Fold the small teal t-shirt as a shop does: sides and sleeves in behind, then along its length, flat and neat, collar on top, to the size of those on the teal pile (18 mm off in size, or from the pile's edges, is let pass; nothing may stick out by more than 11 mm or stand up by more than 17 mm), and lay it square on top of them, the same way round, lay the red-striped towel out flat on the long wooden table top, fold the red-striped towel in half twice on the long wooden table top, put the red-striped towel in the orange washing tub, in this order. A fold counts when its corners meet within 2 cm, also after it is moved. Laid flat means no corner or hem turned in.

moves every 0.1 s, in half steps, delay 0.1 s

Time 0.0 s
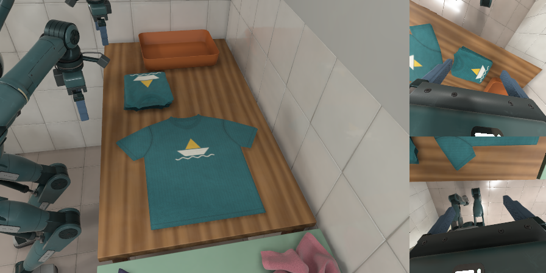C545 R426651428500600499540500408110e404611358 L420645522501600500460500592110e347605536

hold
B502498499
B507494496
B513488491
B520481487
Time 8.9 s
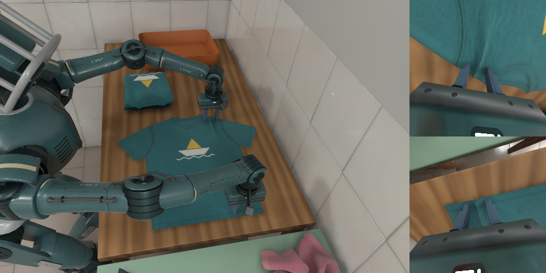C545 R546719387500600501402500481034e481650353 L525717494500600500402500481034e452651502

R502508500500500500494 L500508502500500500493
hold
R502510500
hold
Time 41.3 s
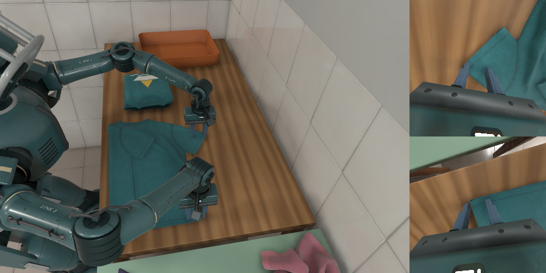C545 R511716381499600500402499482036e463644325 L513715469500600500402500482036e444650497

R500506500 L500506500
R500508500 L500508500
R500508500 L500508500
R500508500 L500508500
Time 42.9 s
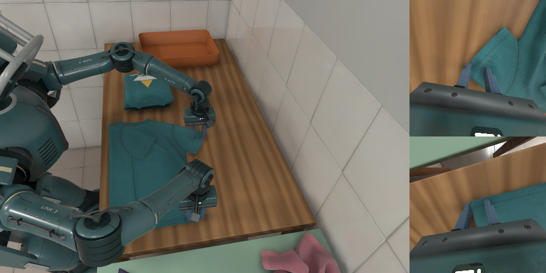C545 R510719381499600500402499482030e463646326 L513717469501600500402501482029e444651497

hold
hold
R502506500500500498494 L500510500500500502494
R502508500
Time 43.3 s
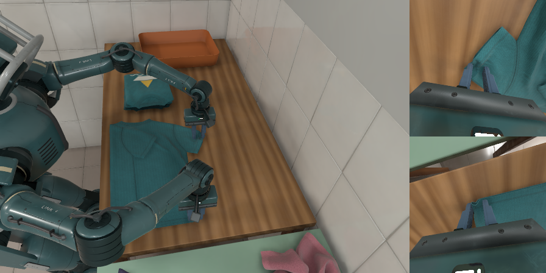C545 R510719381499600500402499482023e463646326 L513717469501600500402501482024e444651497

hold
hold
R502508500500500500494 L498508500500500502493
hold
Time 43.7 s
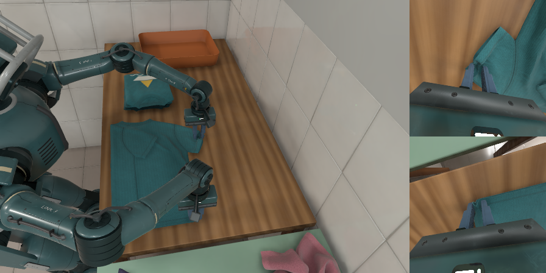C545 R510719381500600499402500482013e463646326 L513717469501600500402501482014e444651497

L498510500
hold
R502508500500500500496 L500510500500500500497
L500510500500500500497
L498510500500500502497
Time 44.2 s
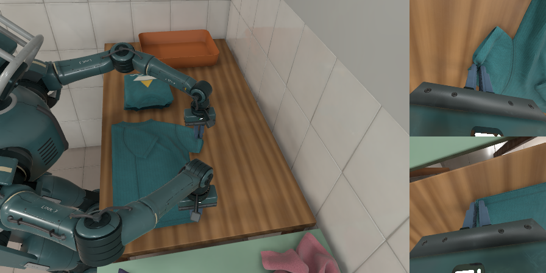C545 R510719381500600499402500482006e463646326 L513717469501600500402501482007e444651497

L498508500
R502508500500500500495
hold
L500510500
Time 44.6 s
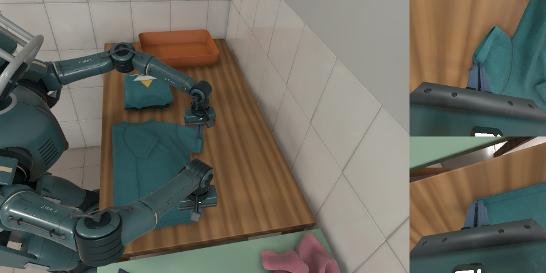C545 R511719381500600499402500482004e463646326 L513717469501600500402501482002e444651497

hold
hold
hold
hold
hold
hold
L498508500
hold
hold
L500510500
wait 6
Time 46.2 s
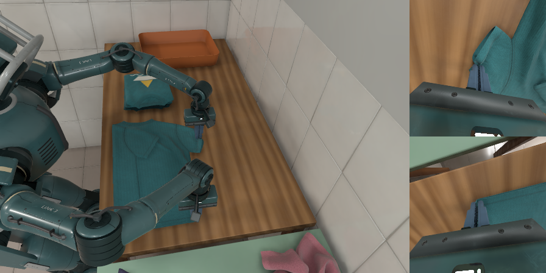C545 R511719381500600499402500482004e463646326 L513717469501600500402501482002e444651497

hold
L500508500
hold
hold
hold
L500510500
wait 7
L498508500
hold
hold
L500510500
hold
hold
hold
hold
R500510500
hold
R500508500
L500508500
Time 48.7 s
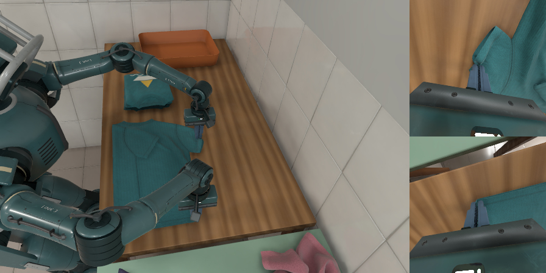C545 R511719381500600499402500482004e463646326 L513717469501600500402501482002e444651497

hold
hold
hold
L500510500
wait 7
L500508500
hold
hold
R500504500 L498498500
R500498500502500501500 L498486500499500502500
R500494498 L498478500
R500490498 L496472499
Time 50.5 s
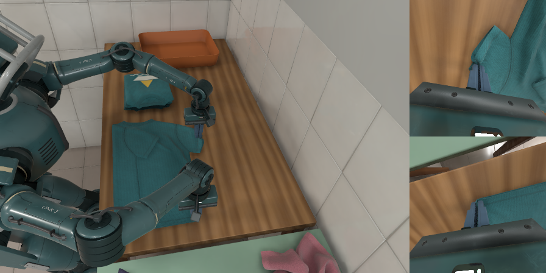C545 R511718381499600500402499482004e463646326 L513715469500600500402500482002e444650497

R498488500 L494470499
R496488501 L492470500
R496488499 L489470498
R495488497 L485468497
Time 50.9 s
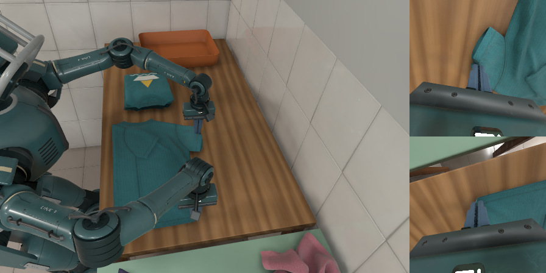C545 R510716381499600500402499482004e463645325 L511709469500600500402500482002e443647498

R493488497 L481468496
R491488498 L478466495
R489488498 L474468494
R489488498500500498500 L470468493
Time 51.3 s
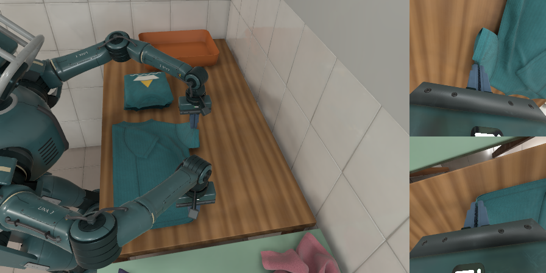C545 R508713380499600500402499482004e462644324 L507702468500600500402500482002e440643501

R487488497501500494500 L464470494501500498500
R485490497502500489500 L461470493501500494500
R485492495503500487500 L457472492502500489500
R483490496503500487500 L453476491502500489500
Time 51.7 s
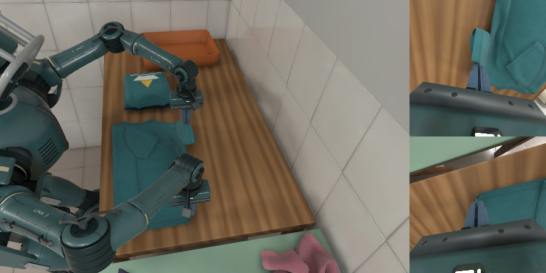C545 R506711380505600501402505482004e460642320 L499695467503600500402503482002e435637506

R483492496503500487500 L451480491502500491500
R483494496503500487500 L449482492502500491500e465474527
R481496496503500487500 L446488490502500491500e463474527
R478496495501500487500 L442492489502500491500
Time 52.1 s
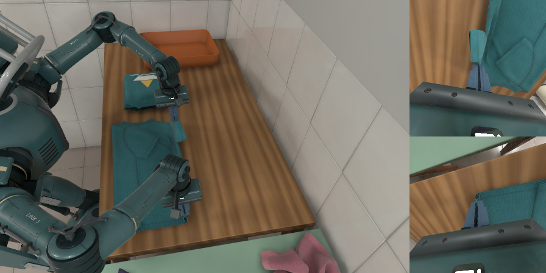C545 R502709379514599503403515482004e456641315 L488691465511599502402511482002e428632513

R481498496501500485500 L444496489502500491500
R479500497503500485500 L444502489502500489500
R478502495503500487500 L446506490502500489500
R480504494503500487500 L446510490502500491500
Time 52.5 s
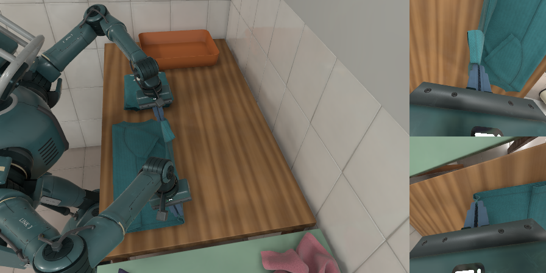C545 R497709378525597505405525483004e452641310 L476691462519598503403519482002e421628519

R483506496503500487500 L449514492500500492500
R483506496503500487500e487502487 L451518491500500492500
R485508497501500487500e489500488 L455522492502500491500
R485508497501500487500e489504488 L459526491502500491500e490492502
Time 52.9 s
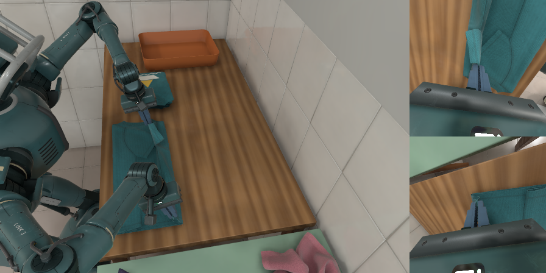C545 R493710377533594507408534483004e449642306 L466694461525597504405526482002e416628523

R487510497501500487500e490508486 L463528492502500491500
R489510496503500487500e491510490 L468526493502500491500
R491512496504500489500 L472528494502500491500
R491510498502500489500 L476530495501500494500
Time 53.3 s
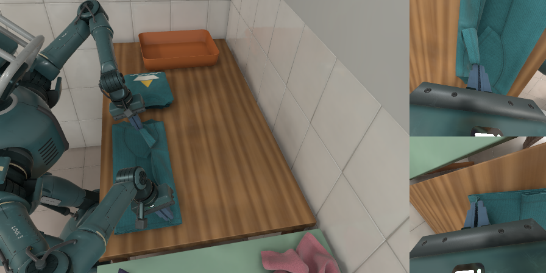C545 R491712377542590508411543484004e447643303 L458700459532595506407532483002e415627523

R492510500502500489500 L479530497501500494500
R494510499502500489500 L483530498503500493500
R495510497502500491500 L487530497503500493500
R498510499502500491500 L489528498501500494500
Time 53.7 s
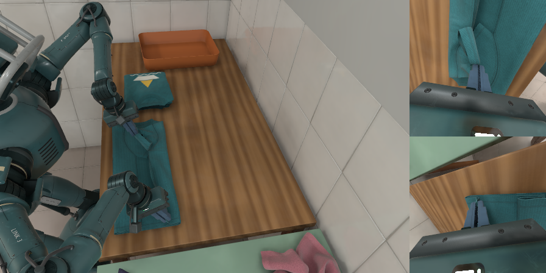C545 R489714377549587509415550484004e446645301 L454706458537593507409537483002e417628523

R498510500 L492526500
R498508500501500496500 L494524499501500498500
R500508500 L498522499501500498500
R500508498 L498518499
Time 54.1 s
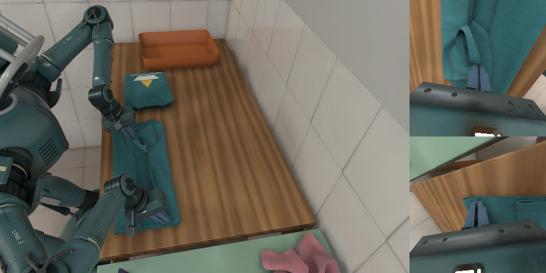C545 R489716376552585510417553485004e445647301 L453712458539592507410540483002e419631522

R500504500 L500512500
hold
hold
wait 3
R500500500500500500514 L500500500500500500514
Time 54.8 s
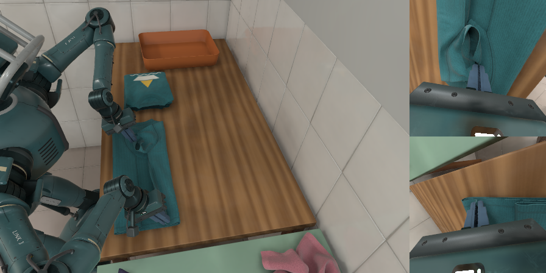C545 R489717376552585510417553485004e445647301 L453714458540592507410540483002e421632522

R502498500498500500500 L502498500
R504496501 L502496501
R502496501 L502496501
R502498500
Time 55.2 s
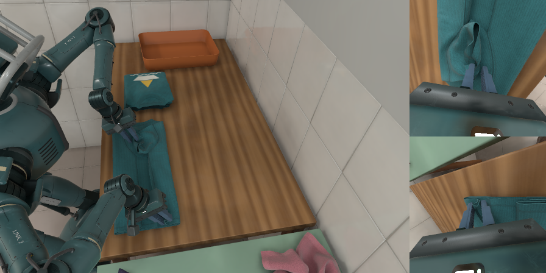C545 R489716377552585509417553485018e446647301 L453713458540592507410540483016e421632522

R502498500 L500498498500500502500
R498498499 L496498499501500504500
R489498498499500504500 L487498499500502508500
R481498496498500509500 L481500498496502511500
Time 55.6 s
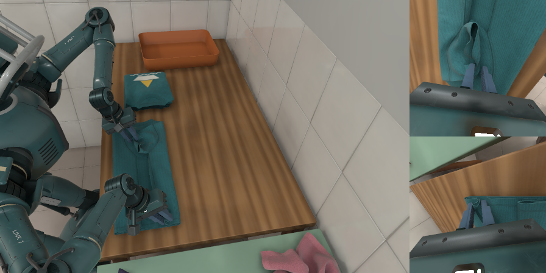C545 R489715376552585509416553484018e446647301 L453713458538592507409539483016e420632522

R476496495498500511500 L475500498497500513500e493494504
R472496494499500513500 L471498499497500515500e491492504
R470494495497500515500 L469496499498500517500
R468490495496500519500 L469496499496500517500
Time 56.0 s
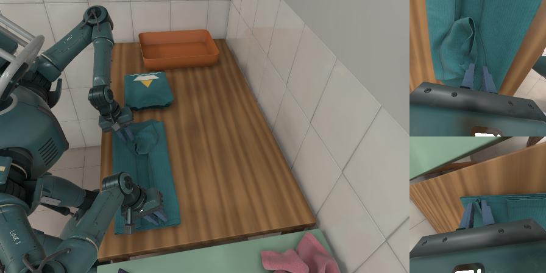C545 R484715375545589508413546484018e444646300 L448713458530595506406530483016e419631523

R466484496495500522500e496484501 L467492500496500519500
R468478493495500524500e494478501 L467486502496500519500
R466464494496500526500 L472474503496498519500
R461452493496500526500 L479462505496498517500
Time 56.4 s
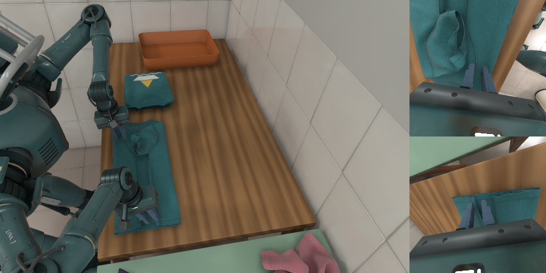C545 R477711374532595506407532483018e443643300 L441711458517599503403517483016e416631525

R457440492494500528500 L486450511498500517500
R455434492494500528500 L493444516497500515500
R459434493494500528500 L505442521497500513500
R464442494494500528500 L509446522498500511500
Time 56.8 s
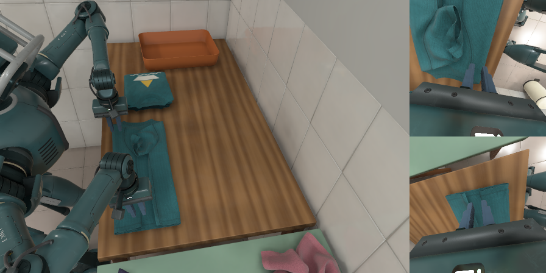C545 R469699373513599502402513482018e441638300 L438701460505600501402505482016e410629528

R479466497 L508468515e484492504
R494488499499500506500e497490503 L503488505e492492500
hold
hold
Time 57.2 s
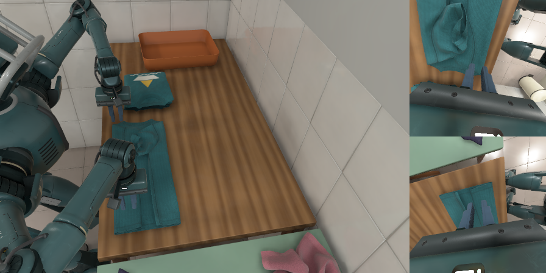C545 R464691372500600500402500482018e440635300 L439694463500600500402500482016e406628530

R500502500 L506502501500494500500
L510502500500486500500
L512502499500480500500
L512500499500476500503
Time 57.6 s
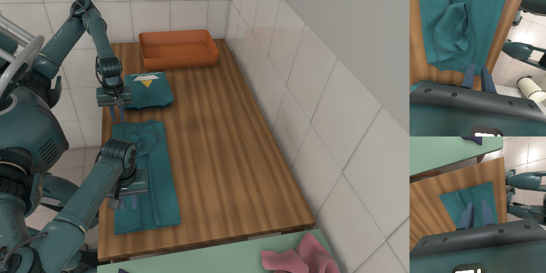C545 R464692372500600500402500482018e440635301 L440694463500600500403500478016e407628530

L514500499500474500500
L516502498500474500500
L518504500500470500500
L520504499502468500503
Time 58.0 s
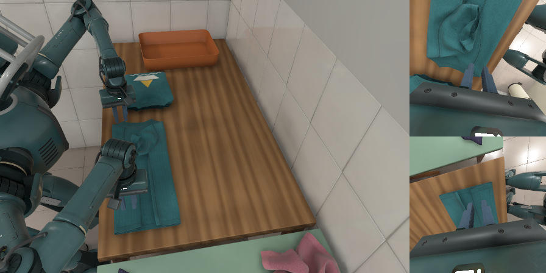C545 R464692372500600500402500482018e440635301 L443694463500600500408500460019e408627528

L522502497502466500500e509488488
L524502496500466500500e509488488
L524504496500464500500e511490487
L524506498500462500504
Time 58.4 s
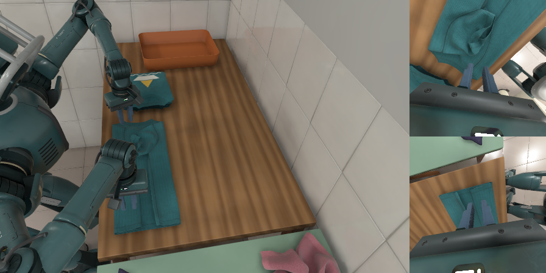C545 R464692372500600500402500482018e440635301 L447695462500600500421500439022e410626526

L524506496500462500500
L526506496500462498500
L528508495501462498500
L526508496502462500504
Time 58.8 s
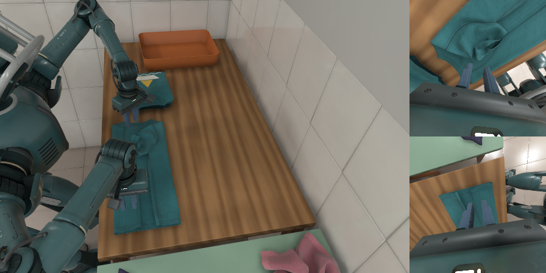C545 R464692372500600500402500482018e440635301 L453696462500600500441500420026e413625523

L526508496500462500500
L526508496500462500500
L528510495500462500500e516492480
L526514496500464500500
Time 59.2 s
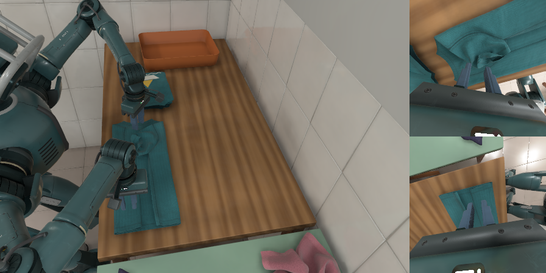C545 R464692372500600500402500482018e440635301 L458697461500600500465500406030e416624520

L526518496500466500500
L524520496500468500500
L523522494502470500500
L521522493501472498500
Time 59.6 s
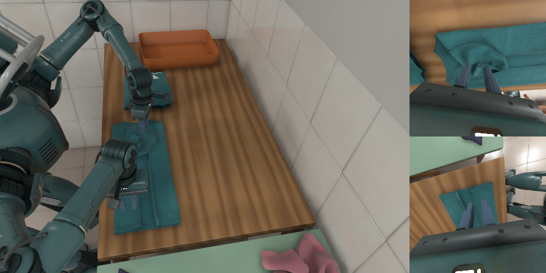C545 R464692372500600500402500482018e440635301 L464701460500600500490500400030e420624516

L519522495500474498500
L518518498500476500500
L518516496500480500500
L513516495500484500500
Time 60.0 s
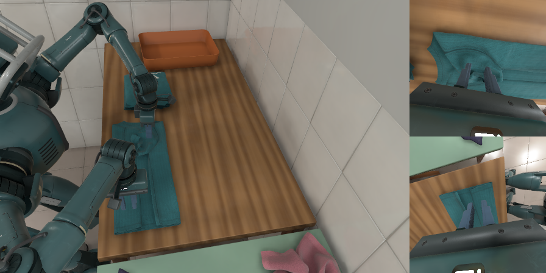C545 R464692372500600500402500482018e440635301 L468705459500600500510500400030e424625514

L508510498500490500500
hold
hold
hold
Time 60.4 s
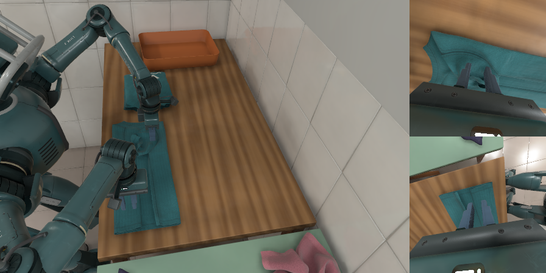C545 R464692372500600500402500482018e440635301 L470708458500600500518500402030e425625512

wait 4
L498506499
L496512499
L494516499
L493518497
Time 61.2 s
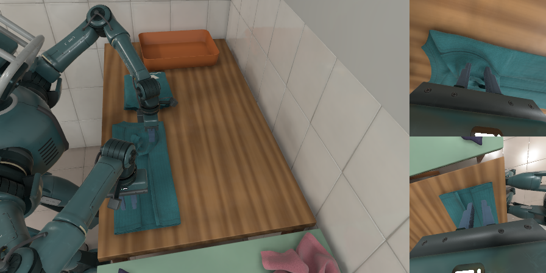C545 R464692372500600500402500482018e440635301 L469709458500600500518500402030e426626512

L491518496
L491518496
L487516497
L485516495
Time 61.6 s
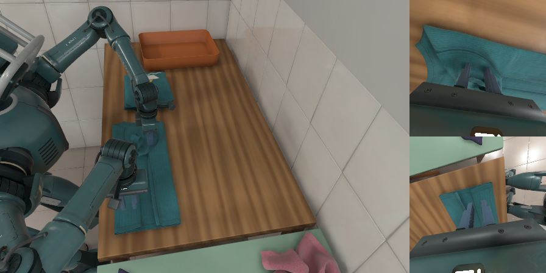C545 R464692372500600500402500482018e440635301 L467713457500600500518500402030e426627512

L482514494e499494496
L478512495
L476506495
L472502496
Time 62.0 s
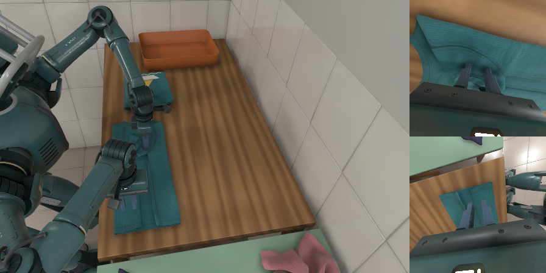C545 R464692372500600500402500482018e440635301 L463716456500600500518500402030e426626511

L472500496
L472500494
L474500494
L474500496
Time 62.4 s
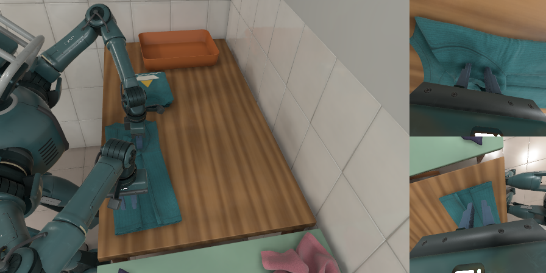C545 R464692372500600500402500482018e440635301 L457716455500600500518500402030e425625512

L474500496
L474502496
L476500495
L479500497
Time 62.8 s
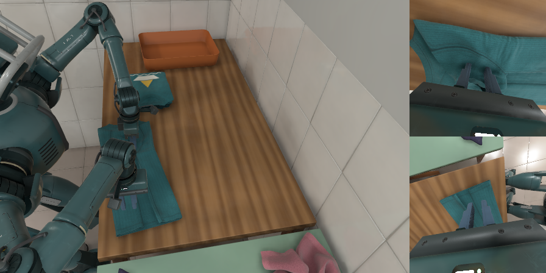C545 R464692372500600500402500482018e440635301 L452716454500600500518500402030e424624513

L481500496
L483500496
L485500495
L487500497
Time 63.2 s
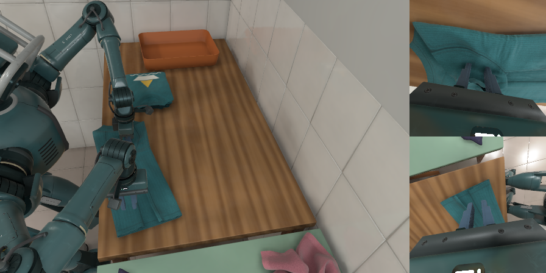C545 R464692372500600500402500482018e440635301 L448716454500600500518500402030e423623513

L491502498
hold
hold
hold
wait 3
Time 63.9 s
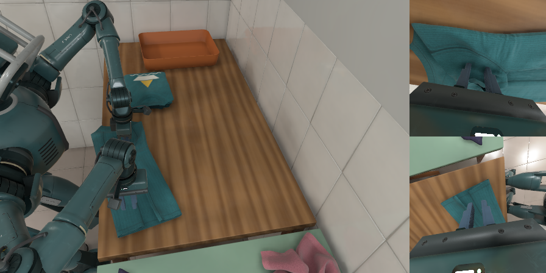C545 R464692372500600500402500482018e440635301 L447716453500600500518500402030e422623513

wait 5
L504500501
L509500502
L515500503
L517500504
L519502504
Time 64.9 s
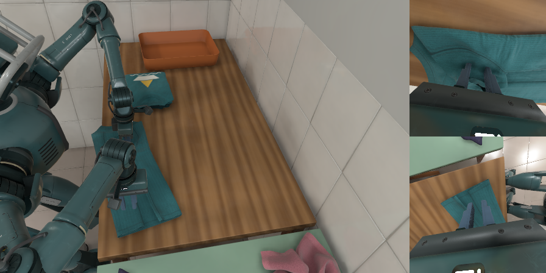C545 R464692372500600500402500482018e440635301 L448716454500600500518500402030e423623513

L521502503
L522500505
L524500505
L524502505
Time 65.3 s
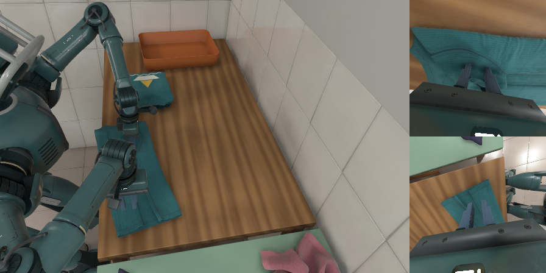C545 R464692372500600500402500482018e440635301 L453716454500600500518500402030e424624513

L526502504
L526500506e505500495
L526500506
L526500504
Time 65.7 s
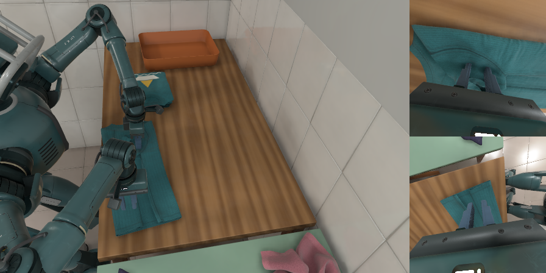C545 R464692372500600500402500482018e440635301 L458716456500600500518500402030e425625513

L526502504
L524502505
L521502503
L519500504
